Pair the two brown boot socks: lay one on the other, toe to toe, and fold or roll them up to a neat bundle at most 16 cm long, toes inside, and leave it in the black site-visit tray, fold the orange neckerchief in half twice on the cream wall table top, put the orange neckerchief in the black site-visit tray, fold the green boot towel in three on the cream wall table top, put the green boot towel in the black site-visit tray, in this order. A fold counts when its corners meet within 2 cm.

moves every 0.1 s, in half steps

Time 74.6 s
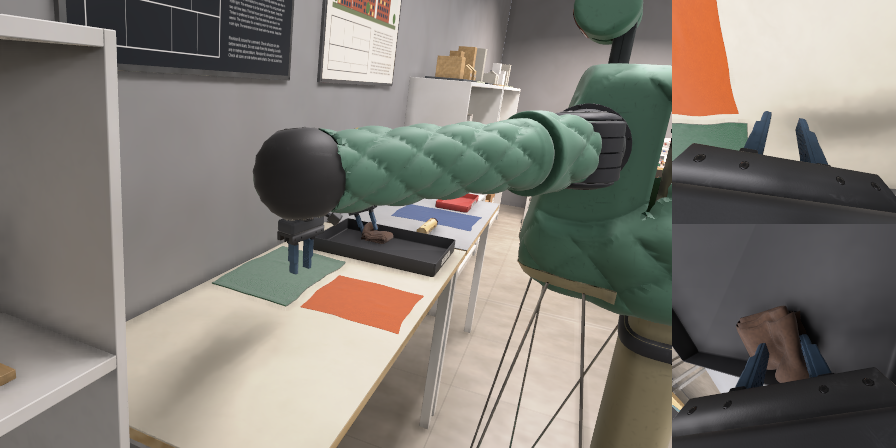C516 R545646739539591485415542532045e637558704 L487611532504600504439506421035e493529405

R485472502502500503500 L502498499500498500500
R479450496505500513500 L505500502500494500500
R483430482510502526500e536472519 L510502506500488500500
R488416466513502536500e571468525 L515506510500482500500
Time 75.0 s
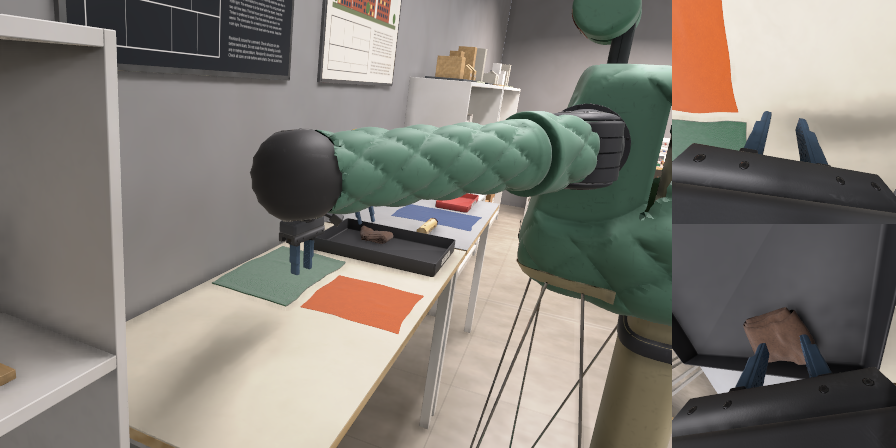C516 R540635738527596490411529535045e643554707 L488612533504600504444506417035e493530406

R492410449514500542500e584470524 L519508514498476501500
R496424431512500539500e578480516 L525512520497466499500
R500450413509500529500e553488509 L529518527497454499500
R502478396505502518500 L531522531497448499500
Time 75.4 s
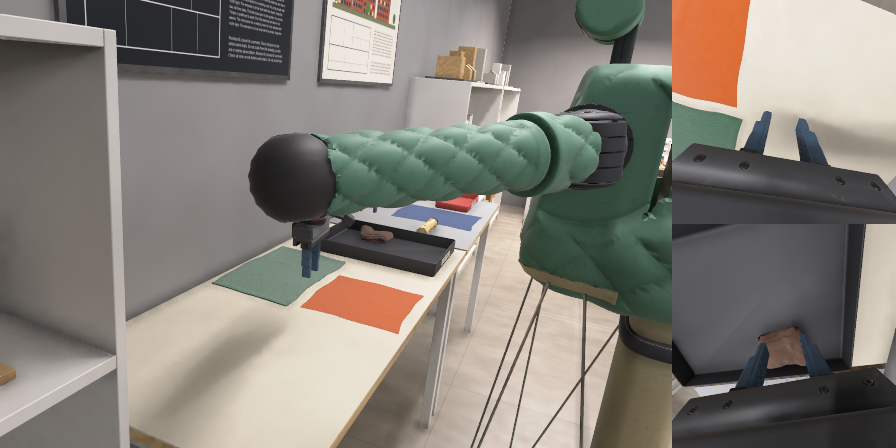C516 R539621722503600500407503536045e662547711 L494615538503600503470504405035e490532411

R504498392502502508500 L533524530497448499500
R508508390 L529520527497452499500
R509510389 L527516524498458501500
R511512388498502501500 L525514520500462500500
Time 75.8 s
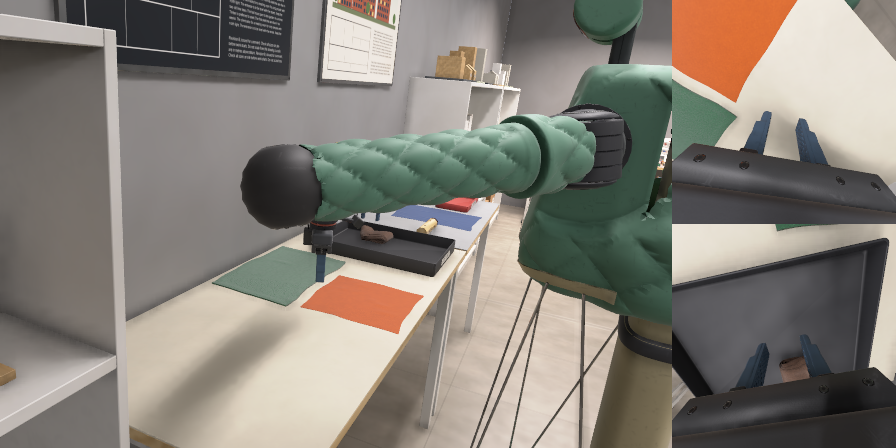C516 R540623699501600500407501537045e666550711 L500620544502600502504502400035e487537419

R510512391e479516496 L527514519500462500500e487514535
R511512388e474516494 L528516521498458501500
R509512389500500500500e471520493 L527516524497458499500
R509514392e466524492 L528518526499456498500
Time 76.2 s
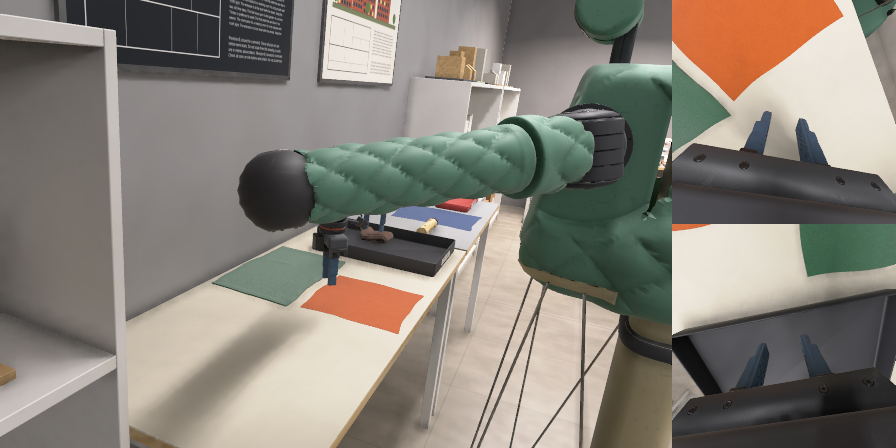C516 R542627675500600501408500538045e663552710 L506624549502600501534501406035e485540426

R510512391500502500500 L528518526500454500500
R510512391 L528516526498456501500
R511512393 L530518525498456501500
R510512391 L531518526498454501500
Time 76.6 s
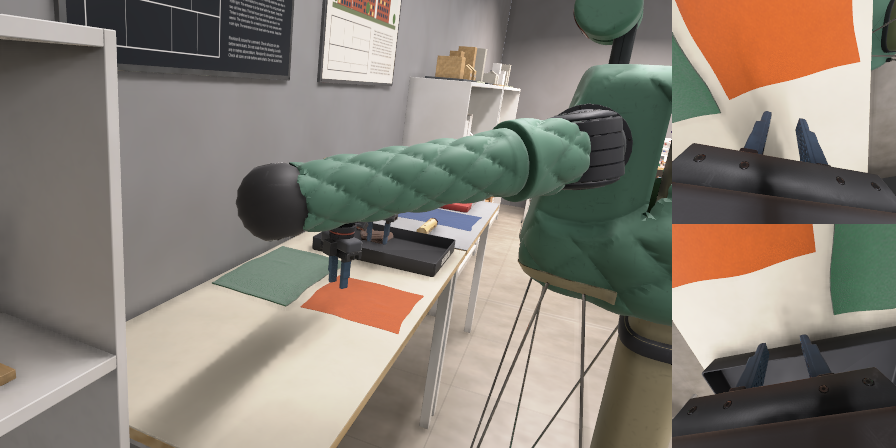C516 R544630652500600501408500539045e657558708 L512628555501600501564500423035e483546433

R510512391e447530484 L531518526498454501500
R508512395500502500500e447528484 L528516526500456500500
R510512394e444534478 L528518526501456502500
R509510406e449532478 L525516520499462503500
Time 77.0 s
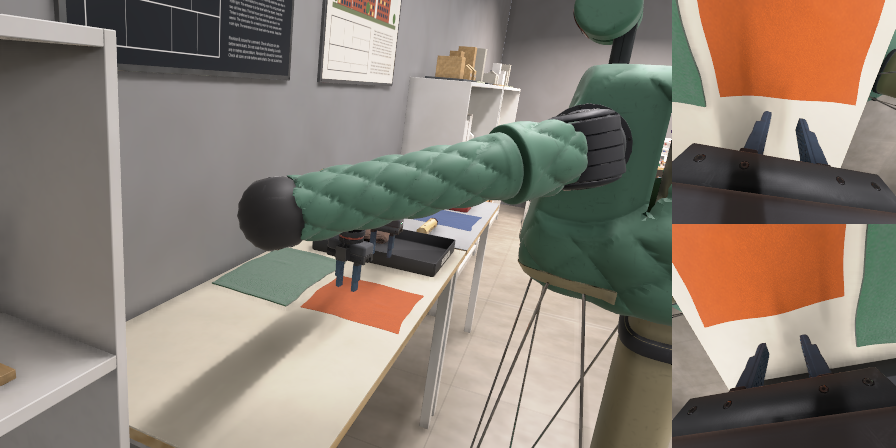C516 R545633629500600501408500540045e647564704 L517633561500600500586500448035e482552441

R508508424 L520512516498470501500
R505504451 L515506510500480500500
R504502479
L504498500500498500500
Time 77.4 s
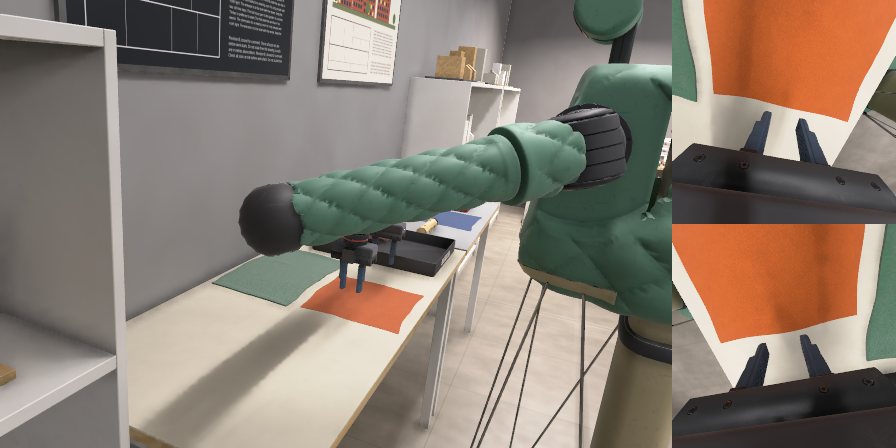C516 R546634621500600501408500540045e641568702 L520634562500600500591500459035e482555445

hold
hold
hold
R502524499498502501495 L504524500
R503552501 L506552499
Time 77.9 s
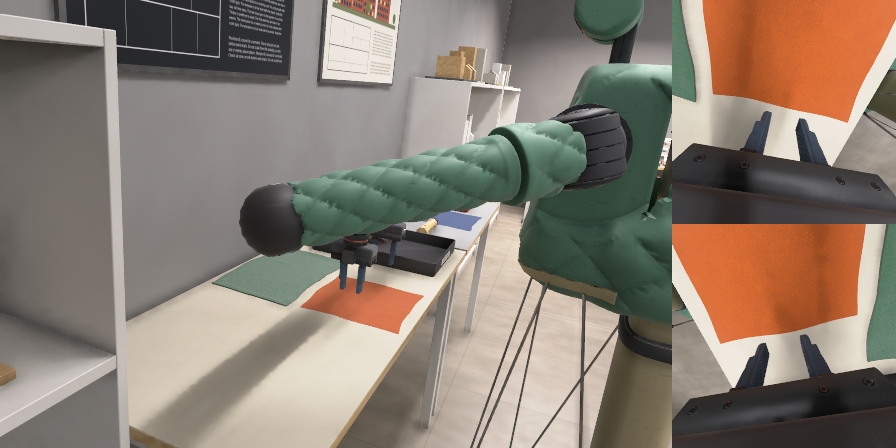C516 R546636621500600500408500540045e642569702 L520636563500600500591500459035e483557445

R503566501e499528489 L508566498e506532510
R503564501500500500496e497524490 L505564497501500502500e506528510
R503556501 L503556498
R504540500 L503540498
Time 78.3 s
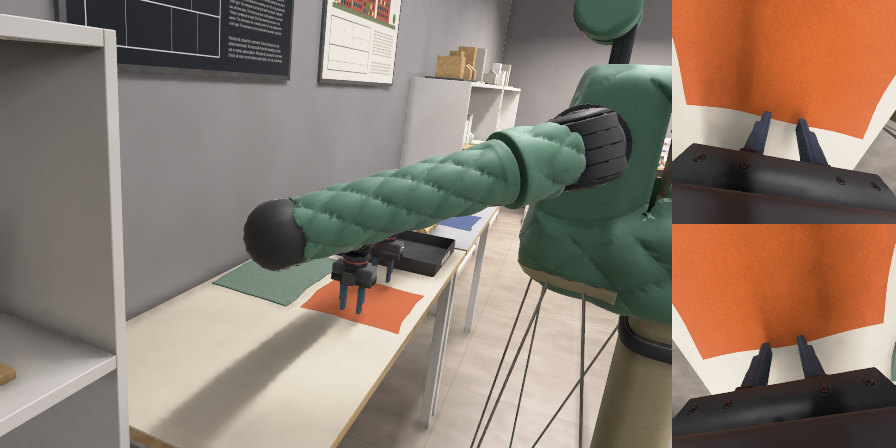C516 R546650621500600500409501540036e643574700 L521650562500600500591500459035e484563446

R502526499 L502526499
R502516499 L503516498
L502506499
R502502499
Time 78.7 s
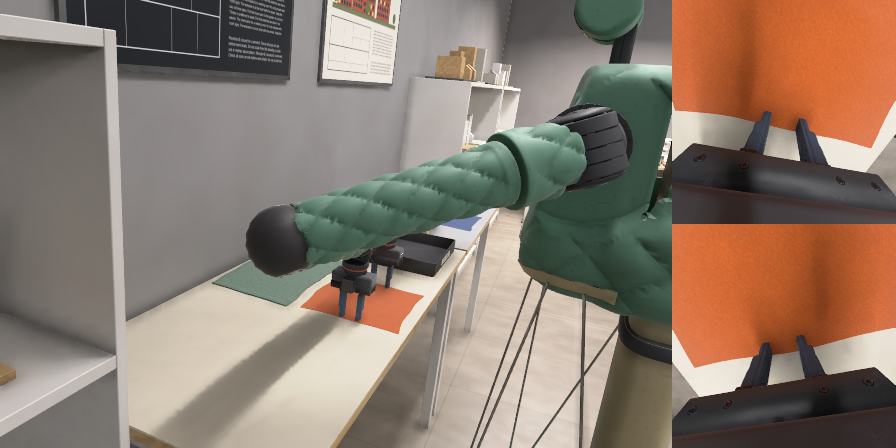C516 R546654621500600500409500540036e643576699 L521654562500600500591500459035e485565447

hold
hold
R502502499500500500495 L502502499500500500495
hold
L502502499500500500495
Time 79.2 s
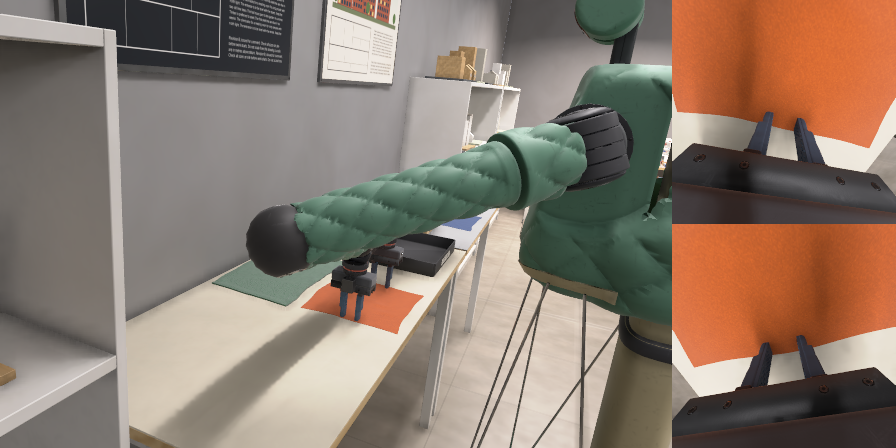C516 R546654621500600500409500540036e643576699 L521654562500600500591500459030e485565447

hold
R502502499500500500495 L502502499500500500495
hold
R502502499500500500495 L502502499500498500495
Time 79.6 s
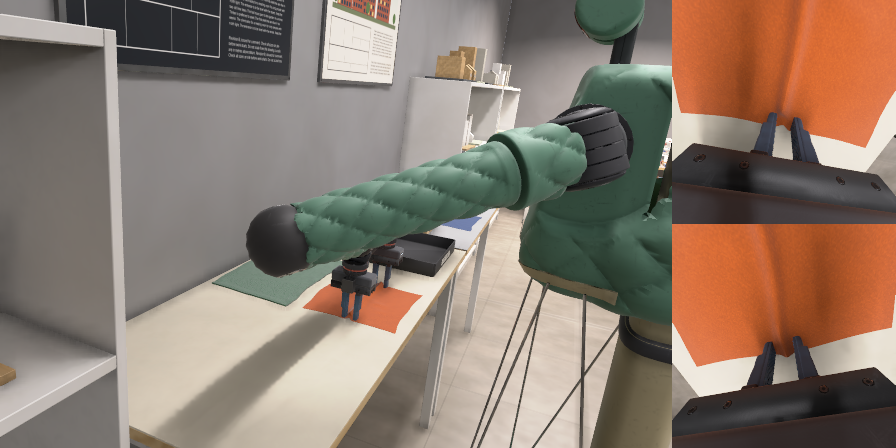C516 R546654621500600500409500540026e643576699 L521654562500600500591500459021e485565447

hold
R502502499500500500495 L501502497500500500495
hold
R502502499500500500495 L502502499500500500497
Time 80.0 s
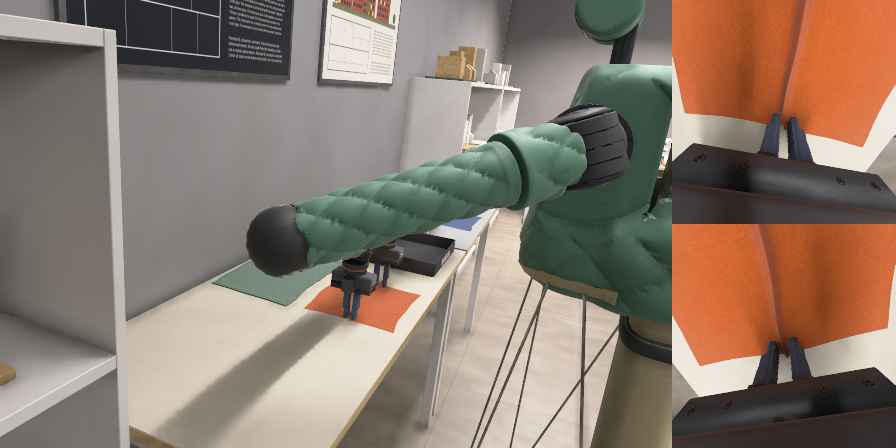C516 R546654621500600500409500540016e643576699 L521654562500600500591500459012e485565447

hold
R502502499500500500497 L501502497500500500497
hold
R503502498500500500497 L501502497500500500497
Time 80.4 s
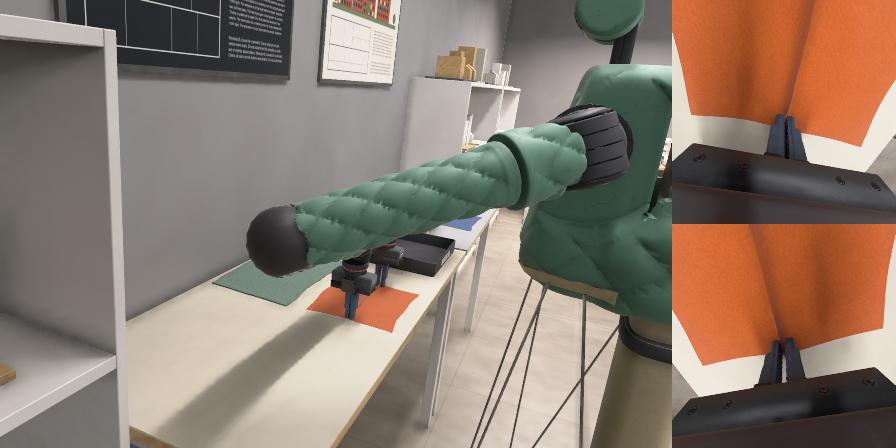C516 R546654621500600500409500540007e643576699 L521654562500600500591500459002e485565447

hold
hold
L502502499500500500505
R502502499500500500497
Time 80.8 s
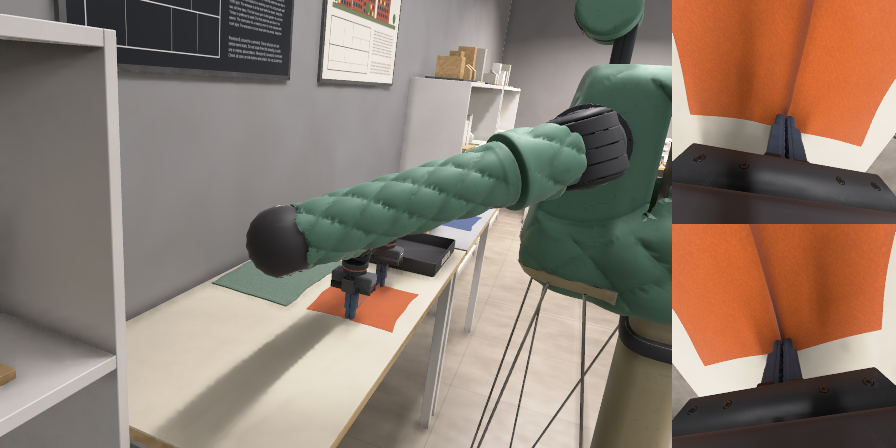C516 R546654621500600500409500540002e643576699 L521654562500600500591500459002e485565447

hold
hold
R502502499500500500505
hold
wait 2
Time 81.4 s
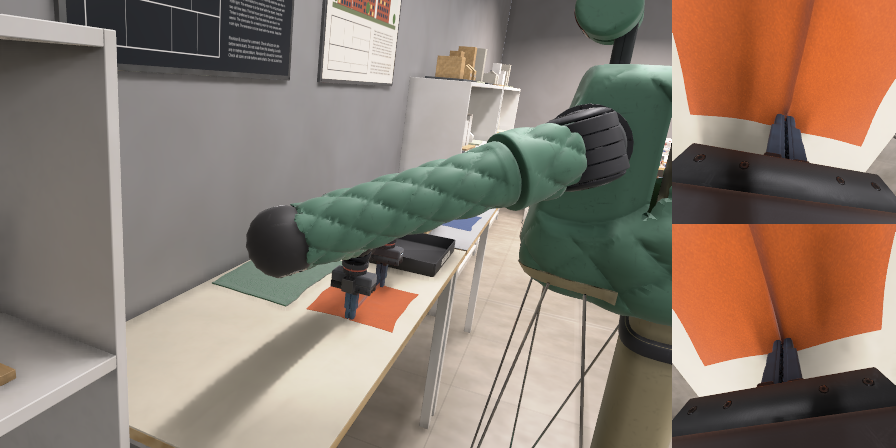C516 R546654621500600500409500540002e643576699 L521654562500600500591500459002e485565447

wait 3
L501500497
R503498498 L501498497
L502496499
R502498499
hold
hold
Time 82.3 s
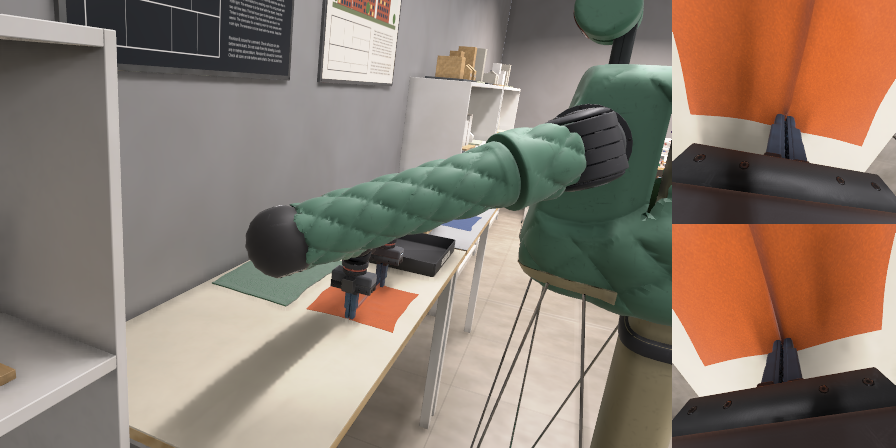C516 R546654621500600500409500540002e643576699 L521654562500600500591500459002e485565447

R502480499 L501480497
R502458499 L501460497
R502438499e491474509 L502438499
R503424498e488466511 L503424498
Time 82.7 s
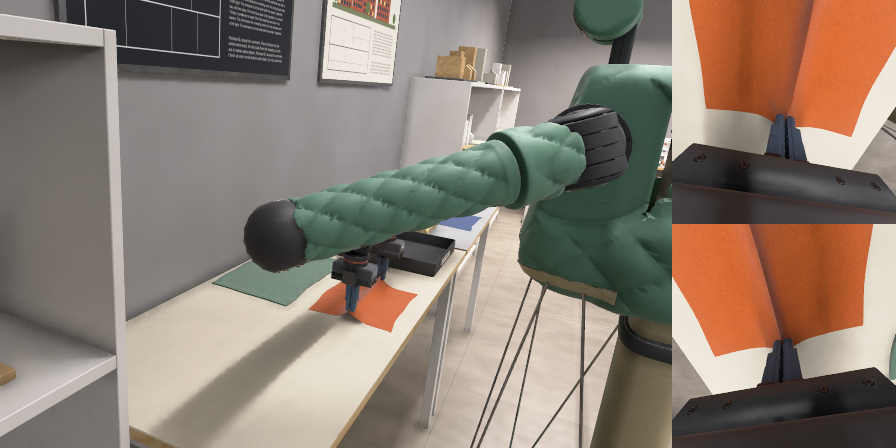C516 R546647621500600500409500540002e643573700 L521646562500600500591500459002e484562445

R505414497e490466510 L505414497
R509412495e491468509 L509412495
R512410493e491468509 L513410495
R519412489e494468510 L519414494
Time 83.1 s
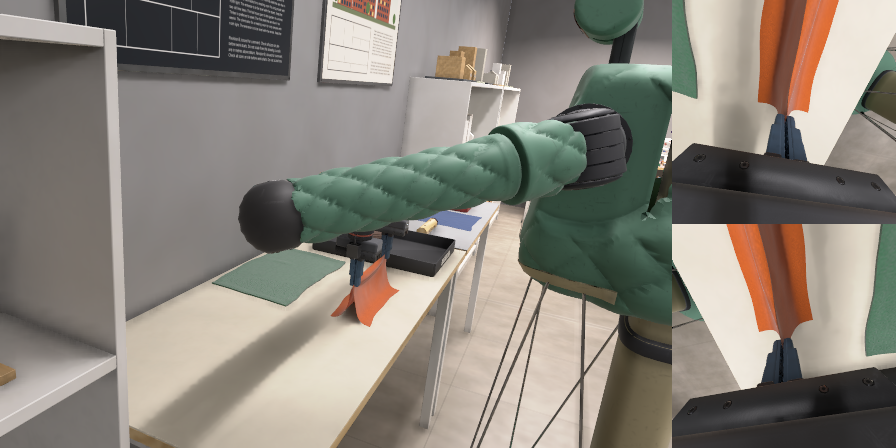C516 R548628620500600500409500540002e643565703 L523628562500600501591500459002e482553444

R522412490e496468509 L523414492
R524420489e495472507 L525420491
R519432489e494476506 L522432490
R514452492 L515452494
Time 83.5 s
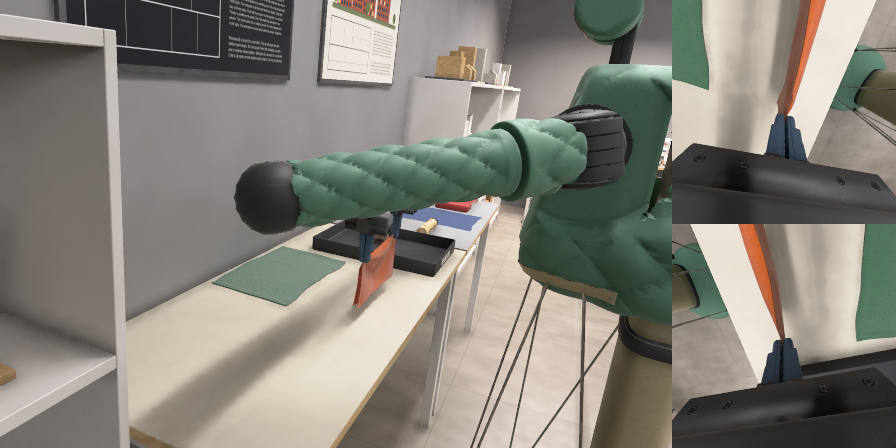C516 R552611618500600500409500540002e643559705 L527611560500600500591500459002e480546444

R509472495 L508472498
hold
L502498499
hold
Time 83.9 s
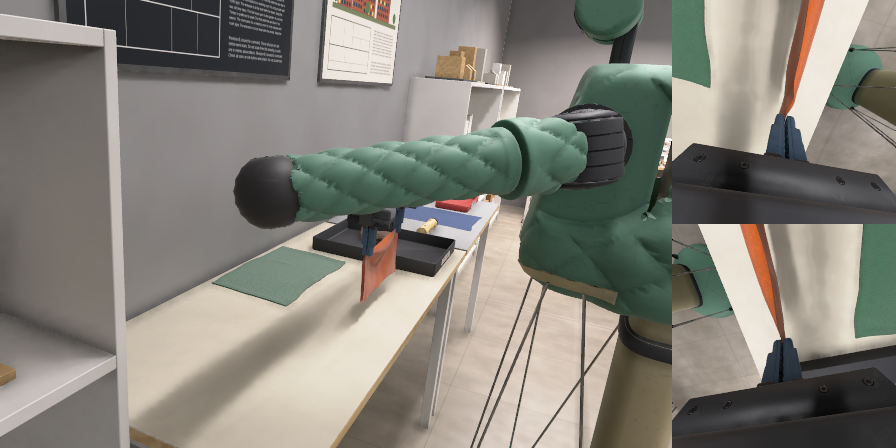C516 R553608618500600500409500540002e643557706 L528608560500600500591500459002e480544444

L503498496501500502500
hold
R501498497 L502498499
R494516501498502497500 L495516503498500497500
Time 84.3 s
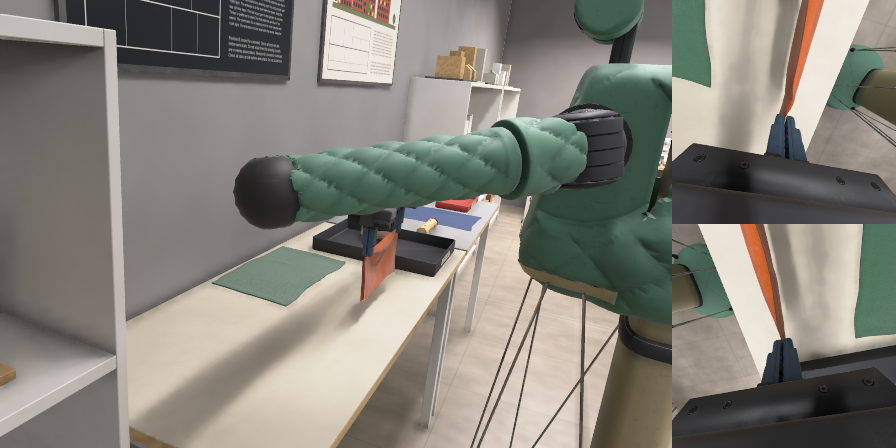C516 R553608618500600500409500540002e643557706 L528608560500600500591501459002e480544444

R484540504495502491500 L485540506496500493500
R477556508496500489500 L477556508496500489500e503524505
R471558509495498487500 L474560510495500487500e502524512
R469556510495500487500 L470556512494500485500
